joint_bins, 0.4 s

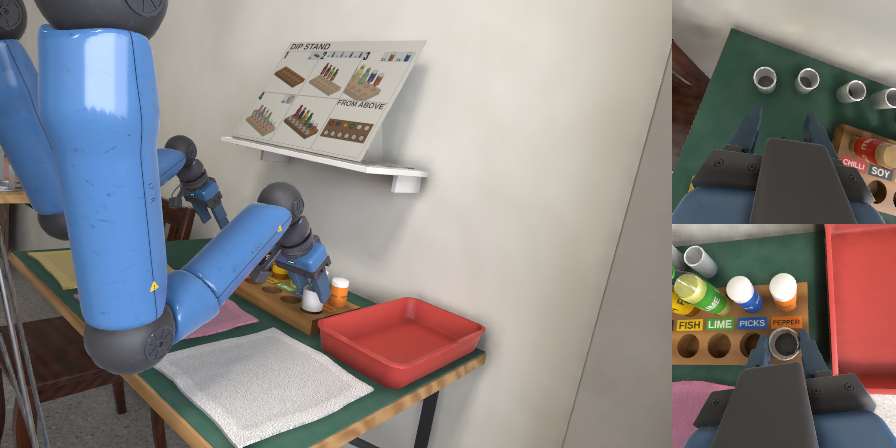R joints -16 4 117 -5 -84 7, 554 -99 76, 60 8 -80, 14 -99 0, 42. L joints 18 20 101 6 -86 -8, 635 373 102, 58 8 -81, 14 -99 1, 60. Torso joints 637. Base. Camera -108 -700 384, 74 64 -19, 67 -73 15

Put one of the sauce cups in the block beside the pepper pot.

128 127 128 128 128 128 105 137 149 73 131 162 119 156 128 128 128 128
